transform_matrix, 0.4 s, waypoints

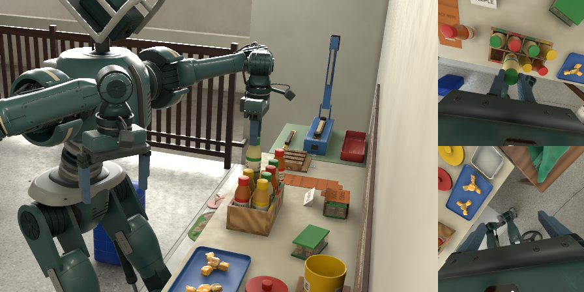R 359 -311 259, -1 -1 -100, -35 -94 1, 110. L 372 230 219, 1 0 -100, 27 -96 0, 27. Base. Camera 1011 -1000 703, -49 80 -35, 84 54 5
right matrix: 0.937 -0.348 -0.005 0.359 -0.348 -0.937 -0.008 -0.311 -0.002 0.009 -1.000 0.259; gripper: 0.110
left matrix: 0.962 0.272 0.008 0.372 0.272 -0.962 0.000 0.230 0.007 0.003 -1.000 0.219; gripper: 0.027
base: 0.000 0.000 0.000

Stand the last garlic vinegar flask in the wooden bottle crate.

right matrix: 0.937 -0.348 -0.006 0.359 -0.348 -0.937 -0.008 -0.311 -0.002 0.009 -1.000 0.259
left matrix: 0.962 0.272 0.007 0.371 0.272 -0.962 0.000 0.230 0.006 0.002 -1.000 0.157; gripper: 0.023
